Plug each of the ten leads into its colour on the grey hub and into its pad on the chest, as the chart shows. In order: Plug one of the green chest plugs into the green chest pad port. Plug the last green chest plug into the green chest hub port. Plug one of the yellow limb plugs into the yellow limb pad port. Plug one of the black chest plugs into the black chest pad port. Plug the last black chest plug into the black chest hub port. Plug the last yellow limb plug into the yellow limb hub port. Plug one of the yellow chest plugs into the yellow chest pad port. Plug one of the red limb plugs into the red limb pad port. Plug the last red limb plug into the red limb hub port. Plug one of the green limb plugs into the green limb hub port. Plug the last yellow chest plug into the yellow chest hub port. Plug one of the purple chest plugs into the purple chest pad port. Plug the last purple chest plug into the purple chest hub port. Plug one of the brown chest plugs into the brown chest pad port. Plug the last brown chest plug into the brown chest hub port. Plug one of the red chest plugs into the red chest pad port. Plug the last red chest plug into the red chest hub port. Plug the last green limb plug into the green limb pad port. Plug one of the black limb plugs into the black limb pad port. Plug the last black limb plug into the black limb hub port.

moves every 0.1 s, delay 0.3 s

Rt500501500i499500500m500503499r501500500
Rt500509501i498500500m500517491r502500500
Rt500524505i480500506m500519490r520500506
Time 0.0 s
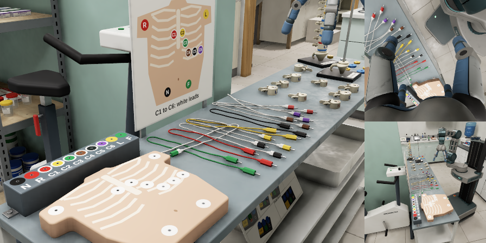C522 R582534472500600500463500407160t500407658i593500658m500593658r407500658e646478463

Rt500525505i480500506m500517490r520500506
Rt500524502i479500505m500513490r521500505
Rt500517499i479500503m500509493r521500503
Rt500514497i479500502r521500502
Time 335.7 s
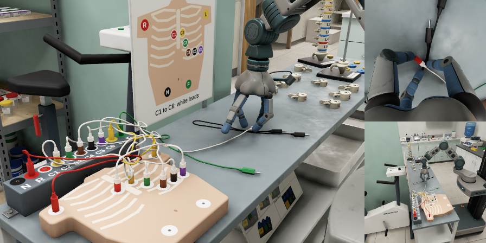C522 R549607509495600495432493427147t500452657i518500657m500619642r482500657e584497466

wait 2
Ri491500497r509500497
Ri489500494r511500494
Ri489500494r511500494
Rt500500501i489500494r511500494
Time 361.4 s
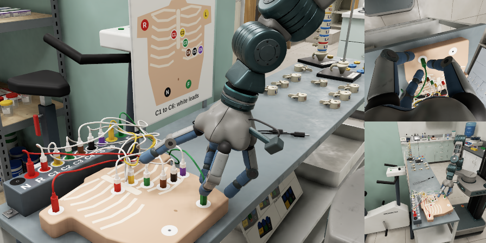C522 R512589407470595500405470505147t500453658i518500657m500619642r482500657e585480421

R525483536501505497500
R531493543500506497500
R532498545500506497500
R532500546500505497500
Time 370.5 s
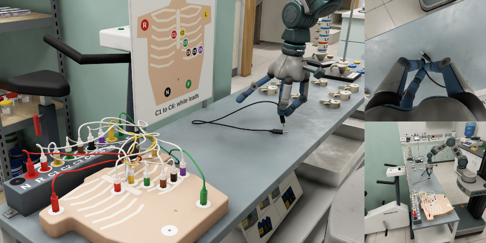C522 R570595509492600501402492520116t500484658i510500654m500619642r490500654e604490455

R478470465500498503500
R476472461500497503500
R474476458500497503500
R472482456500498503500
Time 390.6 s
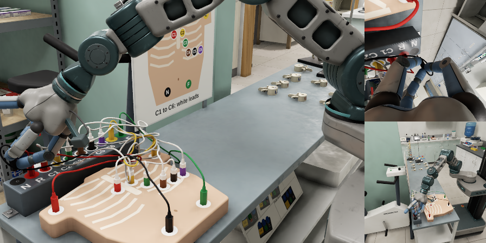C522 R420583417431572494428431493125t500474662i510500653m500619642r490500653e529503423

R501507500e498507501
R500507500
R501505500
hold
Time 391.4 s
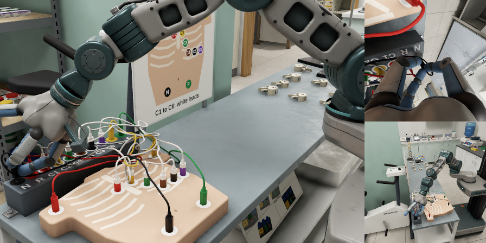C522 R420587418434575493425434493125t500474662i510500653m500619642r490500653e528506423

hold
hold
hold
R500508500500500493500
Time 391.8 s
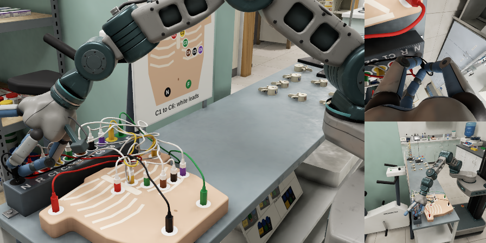C522 R420588418434575493426433493125t500475662i510500653m500619642r490500653e527506423

R499510500500500485500
R497511500501500479500
R498513500502500475500
R499514500502500477500
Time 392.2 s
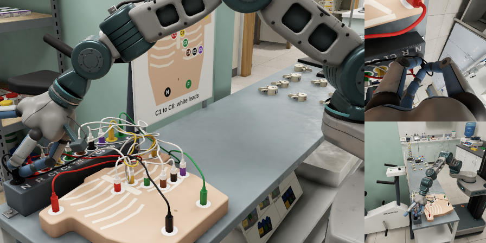C522 R420589418441580493420441493125t500475662i510500653m500619642r490500653e524507423

R499515499501500481500
R501515500501500488500i493500496r507500496
R502513500
R503505500r507500497
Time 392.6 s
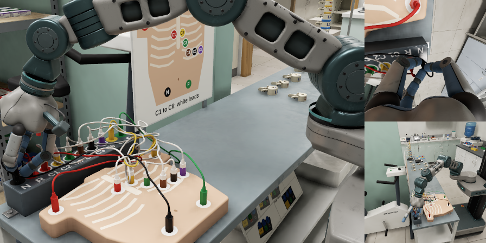C522 R420590418466594496406466491124t500475662i510500652m500619642r491500652e511513419

R503500500
R502499500
hold
hold
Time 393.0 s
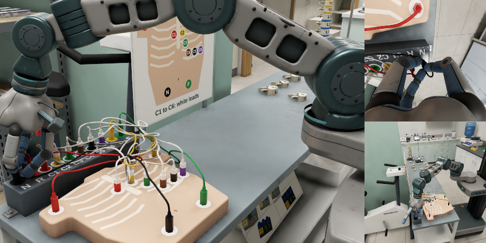C522 R420590418471595496405470491124t500475662i510500652m500619642r490500652e510514418

Rt500491498i506500500r494500500
hold
Rt500491497
Rt500491497i508500501r492500501
R500500501t500489498i505500504r494500504
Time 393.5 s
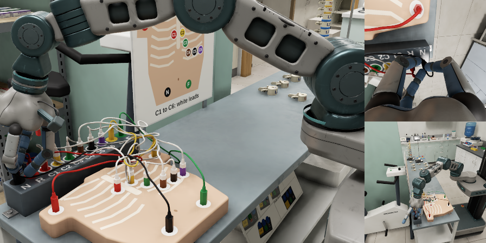C522 R420590417471596496405471491130t500469660i513500652m500619642r488500652e510513417

Rt500488499i500500502r499500503
Ri496500501r502500502
Ri498500502r501500502
Rr499500502
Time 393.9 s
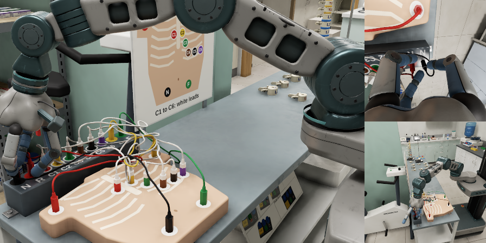C522 R421590418471596496405471491142t500457658i519500654m500619642r483500654e510513417

Rr498500503
Ri502500502r497500503
Rr498500502
R500499500
R500491500
R500481500
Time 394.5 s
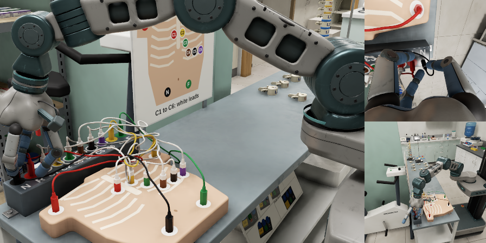C522 R421590418471596496405471491146t500453658i517500657m500619642r483500657e510513418

R501474500
R502471500
R504469499
R506467499
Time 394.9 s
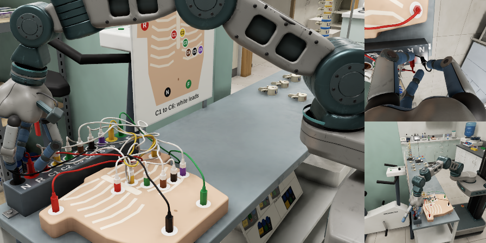C522 R421583418471596496405471491146t500453658i518500657m500619642r483500657e511511417

R508470498
R508475499
R505486499
hold
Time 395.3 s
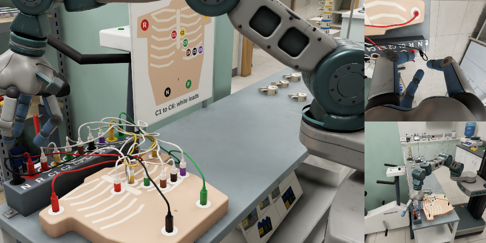C522 R423571417471596496405470491146t500453658i518500657m500619642r483500657e513507417

hold
hold
R513495499500501499500t500496500i517500502m500471515r482500502
R527491498500503498500t500484500i545500500m500444515r455500500
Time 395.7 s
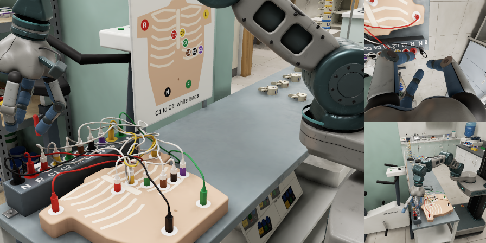C522 R424566417471596496405471491146t500453658i518500657m500619642r483500657e515504417

R540486497500505497500t500473500i554500500m500460513r445500500e533478503
R546484496500506496500t500466500i554500498m500490503r446500498
R549483495500507496500t500468500i542500498m500516500r459500498
R550483495500506495500i526500498
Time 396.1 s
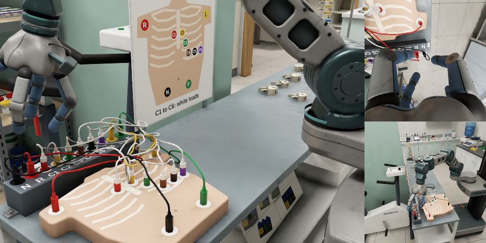C522 R434563416473596498404473495120t500439658i552500660m500577658r448500660e524497418

R551483495500506495500
R550483496500507495500t500498499r496500499
R550483495500507495500
R550483495499506495500
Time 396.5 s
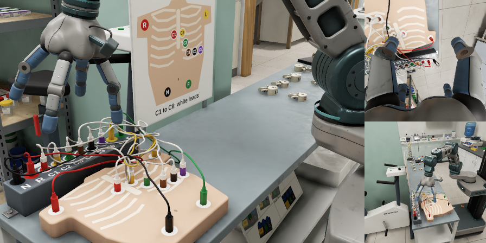C522 R455556415478598500403478504160t500407658i593500657m500593658r408500658e541487418

R550484495499506495500
R551483496499506495500
R550483495499507494500
R548484495499507495500
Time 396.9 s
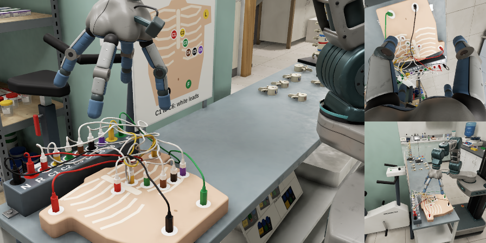C522 R476549413483599501402483513160t500407657i594500657m500594658r407500657e559480419

R541486496500505496500
R532489497500504496500
R517494498
hold
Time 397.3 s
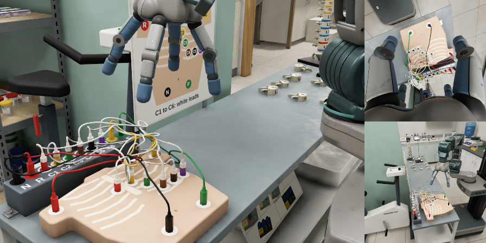C522 R496542412489599502403488522160t500407657i594500657m500594658r407500657e575477421

R500500500
hold
hold
hold
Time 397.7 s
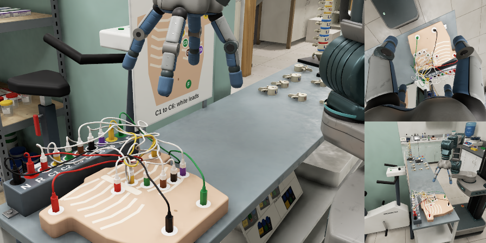C522 R501541411491600502403491524160t500407657i594500657m500594658r407500657e577477422

hold
hold
hold
hold
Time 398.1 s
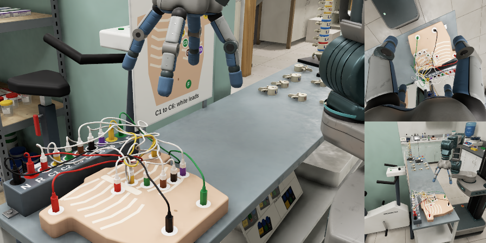C522 R501541411491600502403491524160t500407657i594500657m500594658r407500657e577477422

hold
hold
hold
